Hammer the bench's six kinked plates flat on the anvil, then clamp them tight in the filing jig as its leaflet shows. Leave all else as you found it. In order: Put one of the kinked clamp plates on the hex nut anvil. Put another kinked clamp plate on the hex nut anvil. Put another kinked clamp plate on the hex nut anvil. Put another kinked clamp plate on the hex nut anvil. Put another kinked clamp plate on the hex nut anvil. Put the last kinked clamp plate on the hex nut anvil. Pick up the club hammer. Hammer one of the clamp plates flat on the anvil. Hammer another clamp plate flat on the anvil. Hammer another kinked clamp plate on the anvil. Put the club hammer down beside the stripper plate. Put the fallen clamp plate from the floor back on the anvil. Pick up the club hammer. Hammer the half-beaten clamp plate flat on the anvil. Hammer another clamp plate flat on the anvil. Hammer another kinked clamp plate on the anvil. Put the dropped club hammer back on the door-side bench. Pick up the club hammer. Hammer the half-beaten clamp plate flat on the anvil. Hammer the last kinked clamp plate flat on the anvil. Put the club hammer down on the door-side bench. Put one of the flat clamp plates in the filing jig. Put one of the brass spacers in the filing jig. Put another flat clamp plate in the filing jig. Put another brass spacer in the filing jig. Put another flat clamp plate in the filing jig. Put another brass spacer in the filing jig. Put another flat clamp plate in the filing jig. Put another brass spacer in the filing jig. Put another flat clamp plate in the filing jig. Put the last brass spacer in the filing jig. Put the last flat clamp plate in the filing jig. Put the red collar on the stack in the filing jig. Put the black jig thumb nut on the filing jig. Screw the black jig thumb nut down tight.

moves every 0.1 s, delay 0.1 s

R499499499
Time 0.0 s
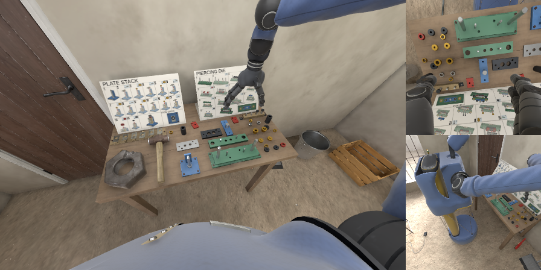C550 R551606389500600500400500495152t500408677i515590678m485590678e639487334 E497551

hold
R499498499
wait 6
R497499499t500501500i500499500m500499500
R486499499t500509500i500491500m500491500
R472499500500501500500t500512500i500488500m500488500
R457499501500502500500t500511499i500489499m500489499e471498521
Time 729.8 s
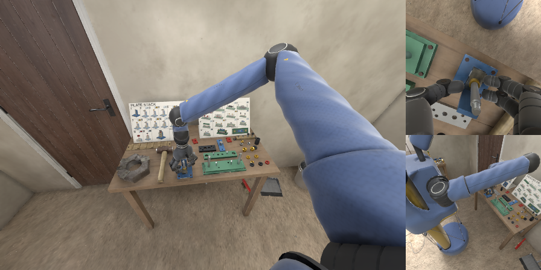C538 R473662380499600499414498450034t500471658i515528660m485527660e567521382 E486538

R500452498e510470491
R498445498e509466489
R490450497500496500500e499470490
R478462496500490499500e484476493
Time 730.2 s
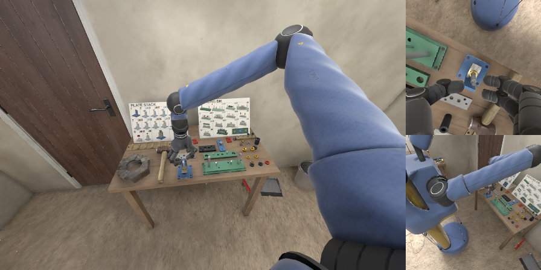C538 R471641380498600500415498448034t500471658i515528660m485527660e570507378 E486538

R461480493500479499500e463486498
R447493491500468499500e447493500
R442500489500459499500e439494498
R444501489500455500500e441493494
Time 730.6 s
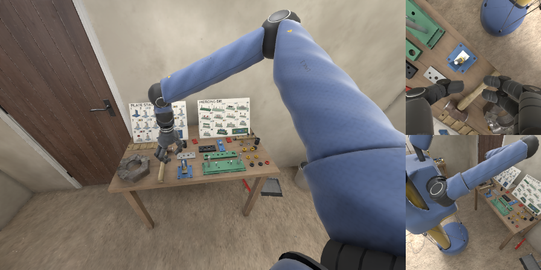C538 R452637376500600499444499417034t500471658i515528660m485527660e550502377 E486538

R448499489500454501500e444491491
R450499489500454501500e446492489
R451500490500454501500e447493487
R451501491501454501500e447494485
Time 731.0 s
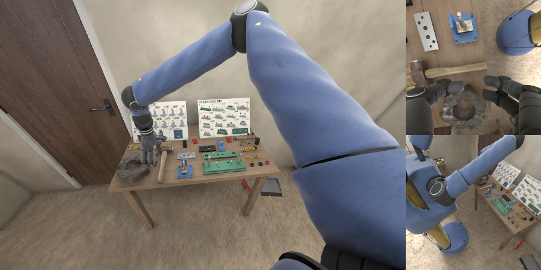C538 R431637373501600498507498400034t500471658i515528660m485527660e526497372 E486538

R449501490501454501500e446494482
R449501490501454501500e445494478
R446500489500454501500e443495475
R445500489500457501500e445499474
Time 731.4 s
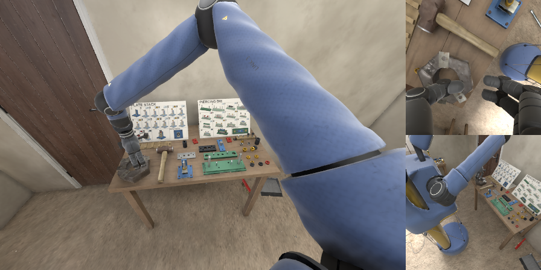C538 R410638369502600498568498426034t500471658i515528660m485527660e503494362 E486538

R449502490501465501500e454512483
R457505492501473501500e467526495
R471512495501484501500e480533505
R484520496500493501500e486530506
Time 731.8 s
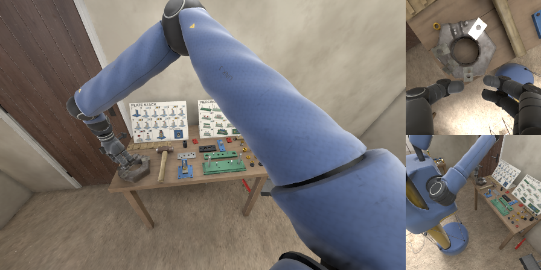C538 R392642366502600499592498460034t500471658i515528660m485527660e488501358 E486538

R494521497500498501500e491522504
R498516498e495515503
R501509499
hold
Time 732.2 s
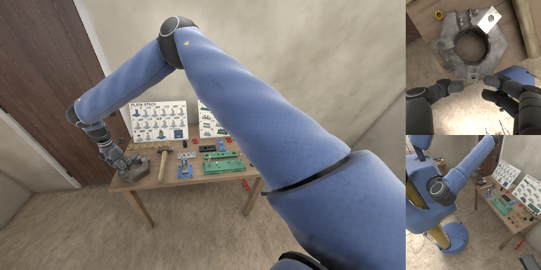C538 R391648366502600499592498461034t500471658i515528660m485527660e486507359 E486538

hold
R500499499
hold
hold
R501507499e500515506
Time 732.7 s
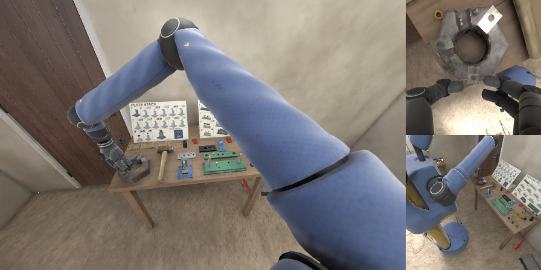C538 R391648366501600499592498461034t500471658i515528660m485527660e486507359 E486538

R501516499e501527511
R502522500e499528510
R501521501501500500500e497522506
R501516499e496516503
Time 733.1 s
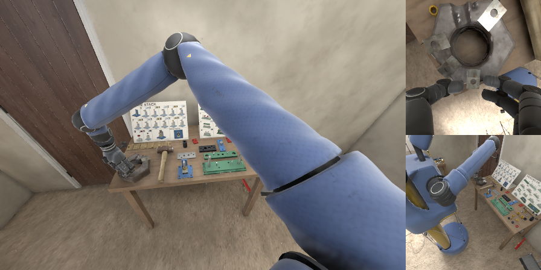C538 R391656366502600499592498461034t500471658i515528660m485527660e486516363 E486538

R501511498e497512502
R501505499e498507501
Re498503500
hold
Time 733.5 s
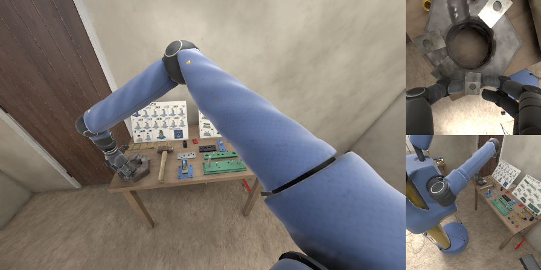C538 R392660366502600500592498461034t500471658i515528660m485527660e486519363 E486538

hold
Rt500504500i500496500m500496500
Ri500495500m500495500
Rt500504500
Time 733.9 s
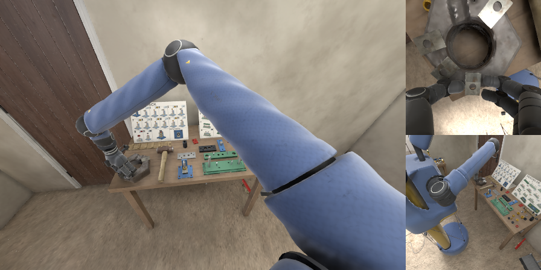C538 R392660366502600500592498461028t500474658i515525660m485525660e485518363 E486538

Rt500503500i500495500m500495500
Rt500503500i500495500m500495500
Rt500503500i500495500
Rt500499499i500500499m500500499
Rt500501498i500499499m500498499
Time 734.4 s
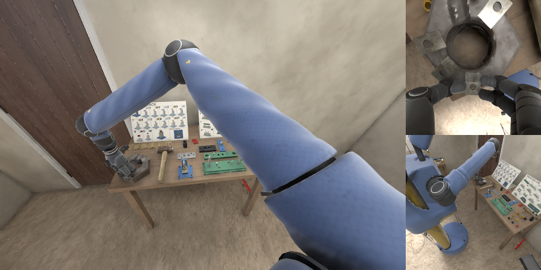C538 R391660366502600500592498461023t500475659i515521661m485521660e485518363 E486538

Rt500502498
Rt500504498i500497499m500497499
Rt500503499
hold
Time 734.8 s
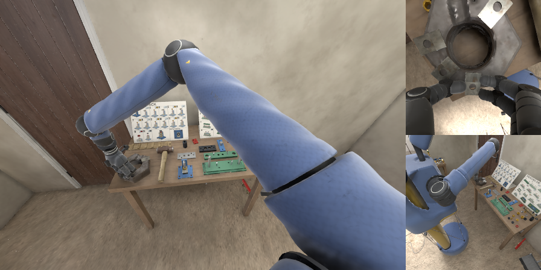C538 R392660366502600500592498461023t500475658i515521660m485521660e485518363 E486538

hold
hold
R500485499500501500500
R500470499500505500500
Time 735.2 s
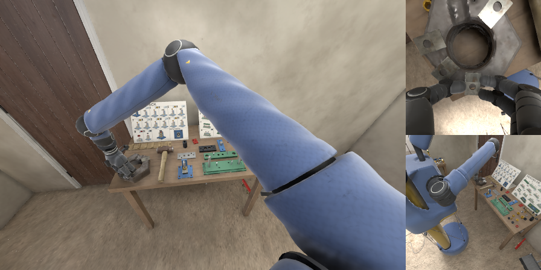C538 R392658366502600500592498460023t500475659i515521660m485521660e486517363 E486538

R502456499500517500500
R507452499500529500500
R520458503500539500500
R534471505499544499500e538498518
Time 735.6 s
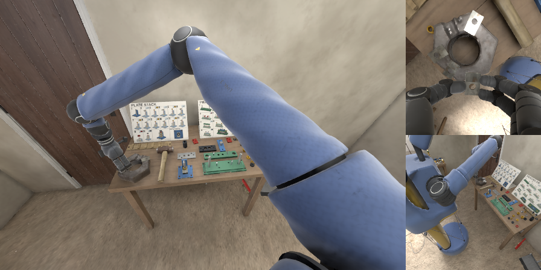C538 R397639367501600500565500424023t500475659i515521660m485521660e495510366 E486538

R546486507498546499500e548506523
R552495508499546499500e554512525
R555500508499547499500e557517525
R552500507499547499500e554516521
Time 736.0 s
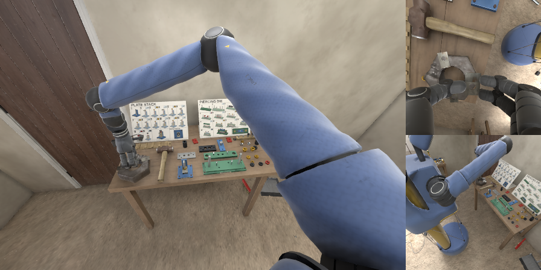C538 R418636371500600498503498400023t500475659i515521660m485521660e517513376 E486538

R550501506499547499500e552515517
R550501506500546499500e551511513
R551501507500547499500e550498507
R552500508499546499500e550496504
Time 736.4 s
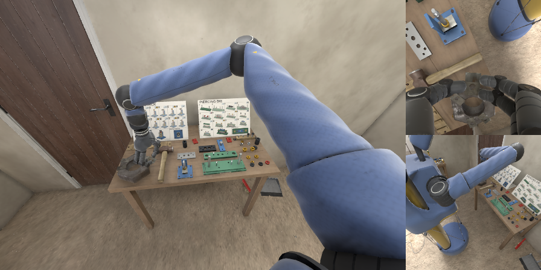C538 R436637373498600499447498415023t500475659i515521660m485521660e539516381 E486538

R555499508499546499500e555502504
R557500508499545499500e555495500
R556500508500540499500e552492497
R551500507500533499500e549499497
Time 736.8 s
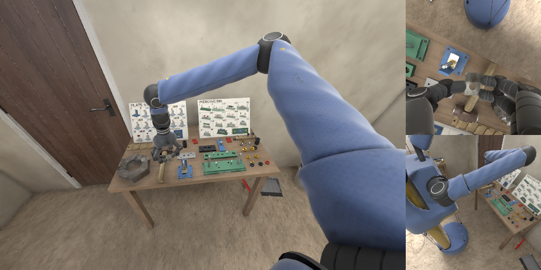C538 R460638377498600500407498464023t500475659i515521660m485521660e562513381 E486538

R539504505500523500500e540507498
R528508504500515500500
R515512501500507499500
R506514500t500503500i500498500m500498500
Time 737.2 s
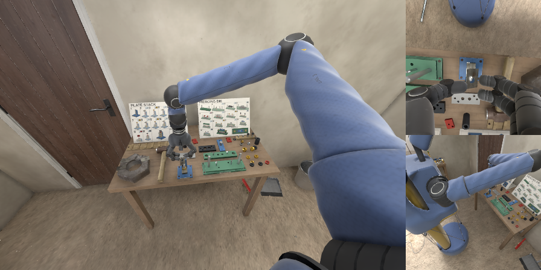C538 R472642379498600500401498488018t500478657i515519659m485518659e574516380 E486538

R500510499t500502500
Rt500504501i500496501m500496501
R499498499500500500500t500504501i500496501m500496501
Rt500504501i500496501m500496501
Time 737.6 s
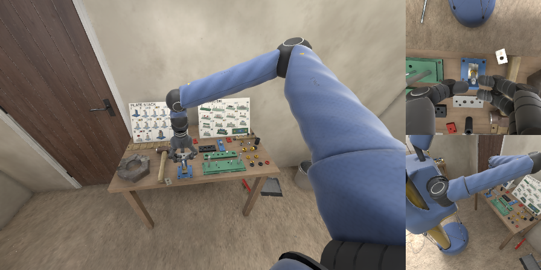C538 R473644379498600500401498488010t500482659i515515660m485515660e574518381 E486538

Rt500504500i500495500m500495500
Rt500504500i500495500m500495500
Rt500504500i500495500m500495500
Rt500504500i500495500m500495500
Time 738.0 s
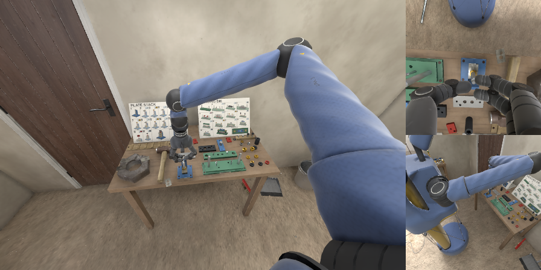C538 R473644379498600500401498487000t500486659i515509660m485509660e574518381 E486538

R499496498t500494500i500508500m500508500
R497488497500498500500t500485501i500517500m500517500
R495482495500492500500
R492486493500479500500
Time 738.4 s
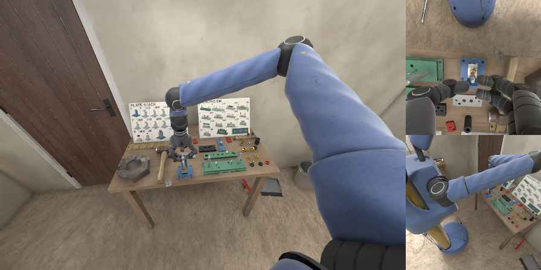C538 R472640378498600500402498483024t500475660i515522660m485522660e574516380 E486538

R491493492500467500500e489490498
R489497491500458500500t500499499e486489498
R489498491500454500500t500500499e485488498
R489500491501454500500
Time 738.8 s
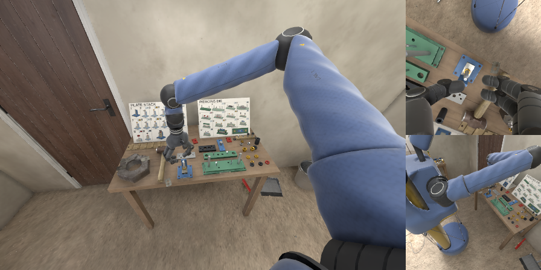C538 R467638375499600498432498427031t500472659i515526660m485526660e569511379 E486538

R490499492501454500500
R490499491500453500500
R490499492500453500500e485489497
R491499492500454500500e484487496
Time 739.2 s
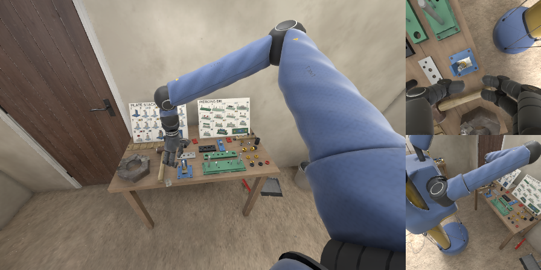C538 R464639372500600498484498401031t500472659i515526660m485526660e562506379 E486538

R491499492500453500500e484488496
R491499492500453500500e485490497
R491500492500453500500e485490497
R491499493501454500500e485489496
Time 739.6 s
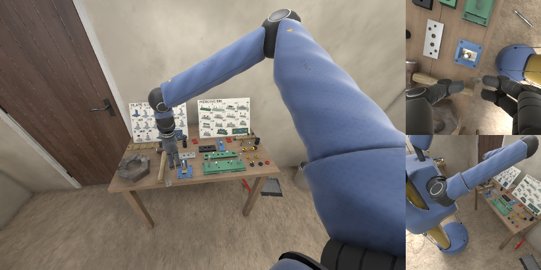C538 R460639369501600499557498418031t500472659i515526660m485526660e555501377 E486538

R490499492500454500500e485489495
R490499491500453500500e484490495
R490499491500454500500e486489495
R490499492500453501500e484487493
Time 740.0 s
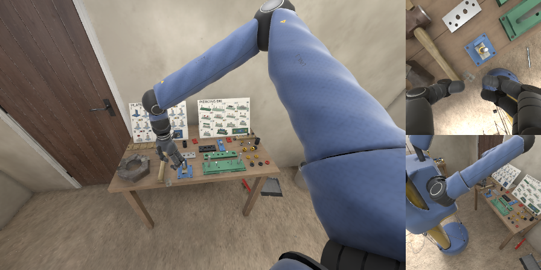C538 R457639367502600500593498464031t500472659i515526660m485526660e547495374 E486538

R491501492500454500500e485490494
R491501492500456500500e485492495
R491503492500460500500e486494496
R493503494500469500500e489496497
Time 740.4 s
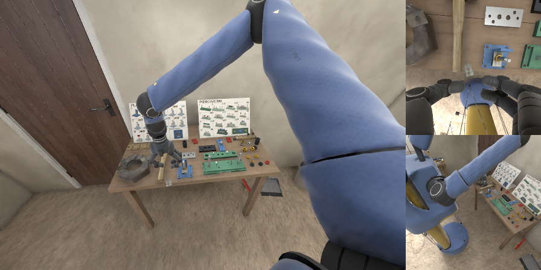C538 R453640364502600501596498527031t500472659i515526660m485526660e540491371 E486538

R494508495500480500500e491504501
R494523495500490501500e487516506
R494538494
R496541496500499500500
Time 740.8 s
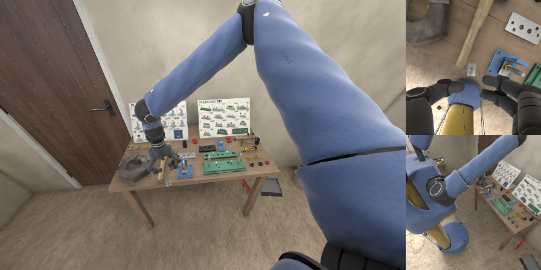C538 R451649362502600501589498545031t500472659i515526660m485526660e535496373 E486538

R498535498
R499526499
R500518498
R500508498
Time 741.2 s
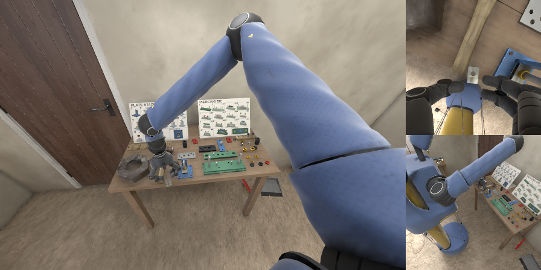C538 R451662362502600500589498545031t500472659i515526660m485526660e531505376 E486538

hold
hold
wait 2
R499506499501499500500t500501500i500499500m500499500
R500513498501497500500t500503499i500497499m500497499
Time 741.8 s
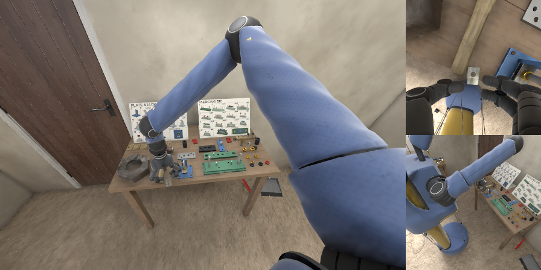C538 R451662362502600501589498545031t500472659i515526660m485526660e530506377 E486538

R500517498t500502499i500499499m500499499
R499517499t500503499i500498499m500498499e494512503
R499515499t500500501i500500501m500500501
R499511499t500500501i500500501m500500501
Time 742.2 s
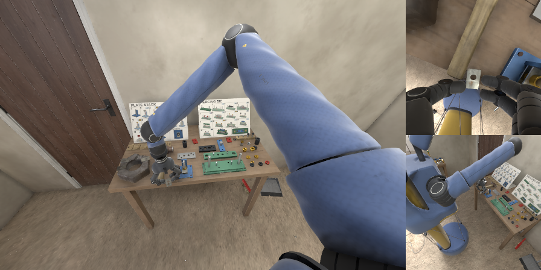C538 R451670362502600501588498548026t500475658i515524659m485524659e528511377 E486538

R500506499t500499501
hold
hold
hold
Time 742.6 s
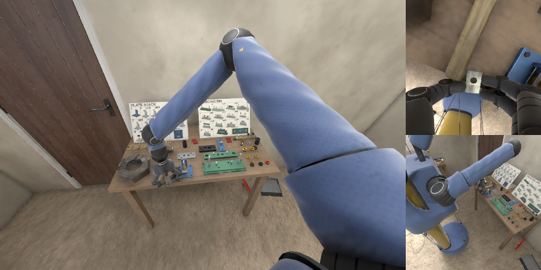C538 R451672362502600501588498548027t500474659i515524660m485524660e527512378 E486538

hold
R499501499
R499502499
R499503499
R499502499
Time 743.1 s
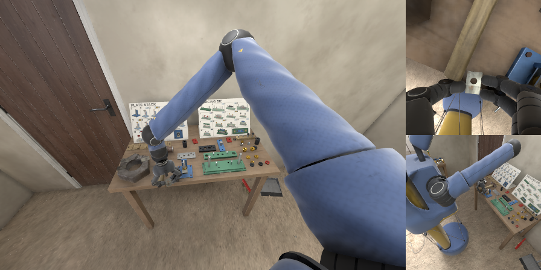C538 R451673362502600501588498548027t500474659i515524660m485524660e527513378 E486538

R500502499
R499499499
R500499499
hold
hold
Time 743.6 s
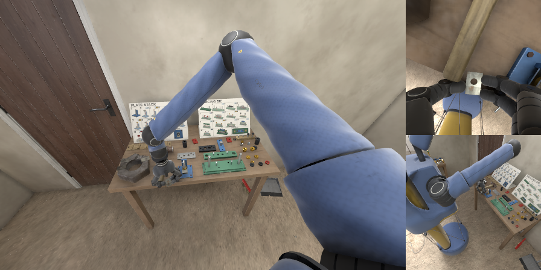C538 R451674362502600501588498548027t500474659i515524660m485524660e527513378 E486538

hold
R499499499
Rt500501500i500499500m500499500
Rt500505500i500495500m500495500
R500498499
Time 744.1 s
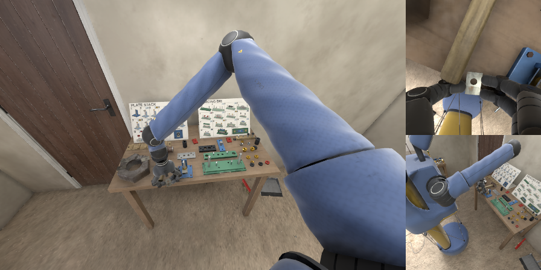C538 R451674362502600501588498548026t500475659i515523660m485523660e527513378 E486538

Rt500504500i500495500m500495500
Rt500501499i500499499m500499499
Rt500503498i500498498m500497498
Rt500503497
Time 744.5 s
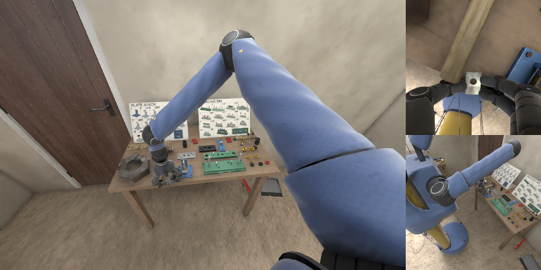C538 R451673362502600501588498548023t500476660i515522661m485521661e527513378 E486538

R499499499t500504497i500496498m500496498
hold
hold
hold
hold
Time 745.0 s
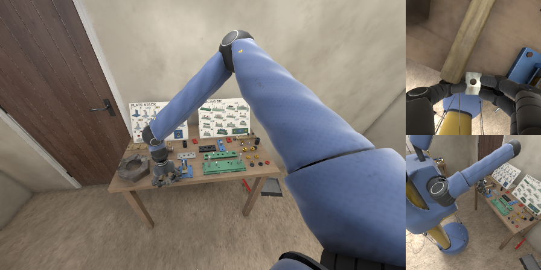C538 R451673362502600501588498548023t500476659i515522660m485521661e527513378 E486538

R499498499
R500494499
R500483498
R500471497
R499461497
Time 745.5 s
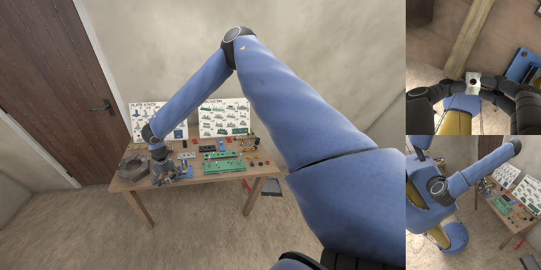C538 R451667361502600501588498547023t500476659i515521660m485521661e529509377 E486538

R499454498500502500500e514469491
R500452499500506500500e516469490
R503453501499510500500e520472491
R514461503499514500500e528478494
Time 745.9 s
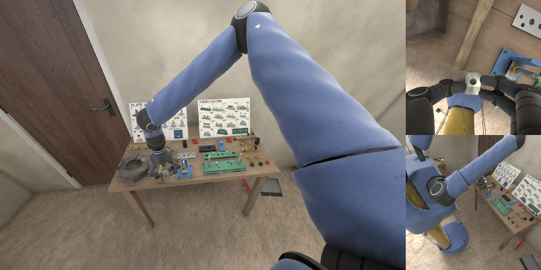C538 R452648361501600502591498540023t500476659i515521660m485521661e536495373 E486538

R526469507499517500500
R537483509499516499500
R541494510499513499500
R537501509500510499500
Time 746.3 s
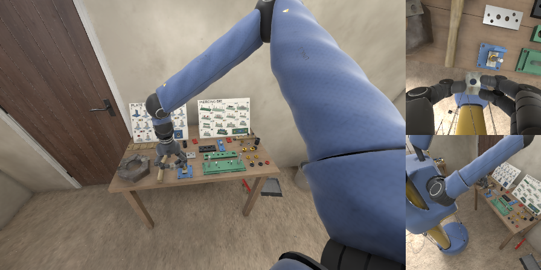C538 R465640365501600500598499520023t500476659i515521660m485521661e553491373 E486538

R530503507500507499500e528503501
R518507503500504499500e515505502
R508510501e506508504
R502508500e502507504
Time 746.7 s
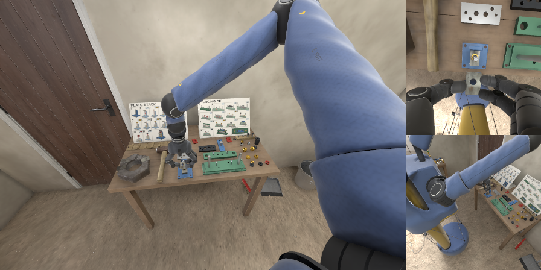C538 R474643367501600500599499512023t500476659i515521660m485521661e560493373 E486538

Re501504502
hold
hold
hold
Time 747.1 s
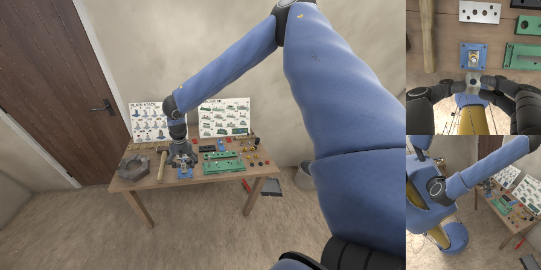C538 R474644367502600500599498513023t500476659i515521660m485521661e560494373 E486538

hold
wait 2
R497498510
R495498522
R495498524500501500500
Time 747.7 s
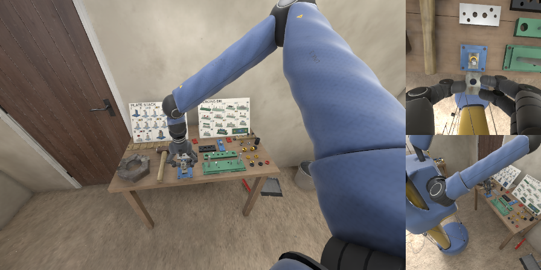C538 R473644373502600500599498513023t500476659i515521660m485521661e560494374 E486538

R496498519e500501501
R498497510
hold
R500499499501500500500
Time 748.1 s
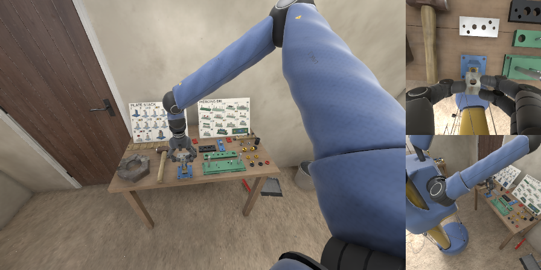C538 R473644377502600500599498512023t500476659i515521660m485521661e560494373 E486538

hold
R499499499
hold
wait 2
R500501500
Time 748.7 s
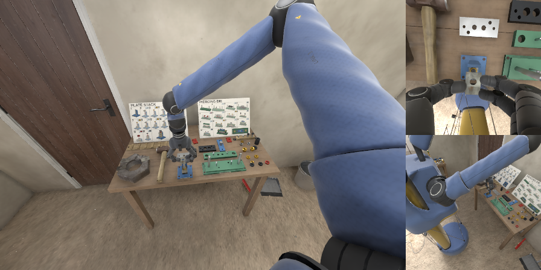C538 R473644377502600500599498512023t500476659i515521660m485521661e560494374 E486538

R500505500500499500500
R500509500
R500511499
R499511499
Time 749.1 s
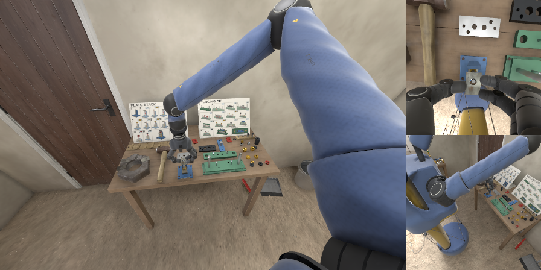C538 R473648378502600500599498513023t500476659i515521660m485521661e559497375 E486538

R499513499
R499520499e505530512
R499527499e506539515
R500524499
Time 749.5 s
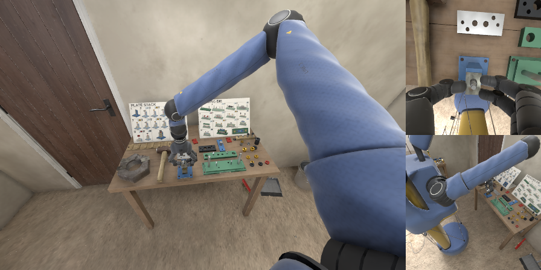C538 R473656378502600500599498513023t500476659i515522660m485522661e560507379 E486538

R499516499
R498508498
R499505498
hold
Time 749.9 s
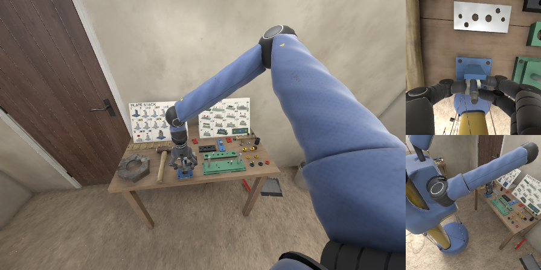C538 R473661378502600500599498513023t500476659i515522660m485522661e559511380 E486538

hold
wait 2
Rt500502499i500498499m500498499
Rt500499500i500499500m500499500
Rt500498500i500502500m500502500
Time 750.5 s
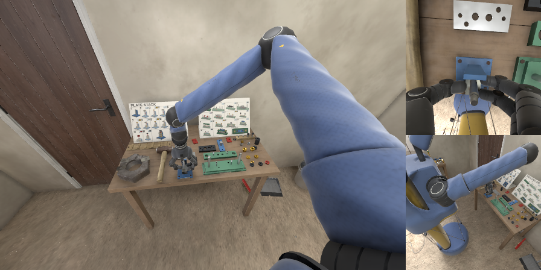C538 R473662378502600500599498513023t500476659i515522660m485522661e559511380 E486538

Rt500497500i500503500m500503500
Rt500496500i500505500m500505500
Rt500489501i500511500m500511500
Rt500488507i500518511m500518511
